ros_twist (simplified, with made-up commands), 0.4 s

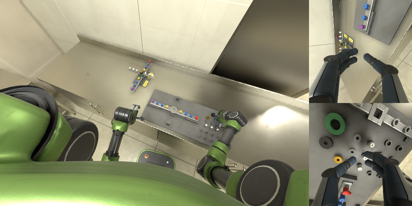R 489 -387 79, -8 -3 -100, -94 -33 9, 19, tips 0 -19 145, 12 17 147, -12 17 146. L 394 220 212, 77 0 -64, -64 0 -77, 13, tips 0 16 145, 12 -14 146, -12 -14 146. Base. Camera 95 15 941, 46 12 -88, 24 -97 0

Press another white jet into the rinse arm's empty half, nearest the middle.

right_twist: {linear: {x: -0.022, y: 0.097, z: -0.032}, angular: {x: -0.01, y: -0.02, z: -0.06}}
right_gripper: {position: 0.019}
right_thumb: {thumb_x: 0.000, thumb_y: 0.000, thumb_z: 0.000}
right_index: {index_x: 0.000, index_y: 0.000, index_z: 0.000}
right_middle: {middle_x: 0.000, middle_y: 0.000, middle_z: 0.000}
left_twist: {linear: {x: 0.001, y: 0.001, z: 0.000}, angular: {x: 0.00, y: 0.00, z: 0.00}}
left_gripper: {position: 0.013}
left_thumb: {thumb_x: 0.000, thumb_y: 0.000, thumb_z: 0.000}
left_index: {index_x: 0.000, index_y: 0.000, index_z: 0.000}
left_middle: {middle_x: 0.000, middle_y: 0.000, middle_z: 0.000}
cmd_vel: {linear: {x: 0.000, y: 0.000}, angular: {z: 0.000}}
